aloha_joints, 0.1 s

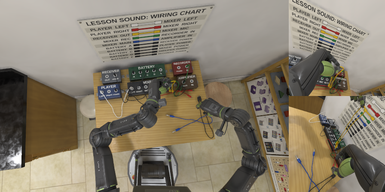R joints 56 51 -32 104 82 -85 -11, 496 -231 1078, 0 1 -100, 65 76 1, 17, tips 15 24 124, 15 69 125, 7 44 75, -10 40 66, -21 39 60. L joints 75 18 -51 100 31 -77 112, 607 -28 1239, 41 -76 -50, -88 -47 0, 0, tips 15 -41 124, 16 -55 126, 7 -45 63, -10 -43 56, -22 -42 51. Torso joints 467. Base. Camera 383 86 1965, 21 0 -98, 1 -100 0
[1.307, 0.312, -0.887, 1.750, 0.533, -1.351, 1.963, 0.00, 0.015, -0.041, 0.124, 0.016, -0.055, 0.126, 0.007, -0.045, 0.063, -0.010, -0.043, 0.056, -0.022, -0.042, 0.051, 0.971, 0.892, -0.563, 1.809, 1.425, -1.487, -0.184, 0.18, 0.015, 0.024, 0.124, 0.015, 0.069, 0.125, 0.007, 0.044, 0.075, -0.010, 0.040, 0.066, -0.021, 0.039, 0.060, 0.467, 0.000, 0.000, 0.000]

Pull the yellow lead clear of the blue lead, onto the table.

[1.307, 0.309, -0.888, 1.736, 0.534, -1.341, 1.958, 0.00, 0.017, -0.056, 0.119, 0.018, -0.040, 0.120, 0.007, -0.045, 0.063, -0.011, -0.042, 0.056, -0.021, -0.041, 0.051, 0.977, 0.882, -0.570, 1.793, 1.422, -1.490, -0.189, 0.18, 0.014, 0.024, 0.124, 0.015, 0.069, 0.125, 0.007, 0.044, 0.075, -0.010, 0.040, 0.066, -0.021, 0.039, 0.060, 0.467, -0.028, -0.026, 0.100]
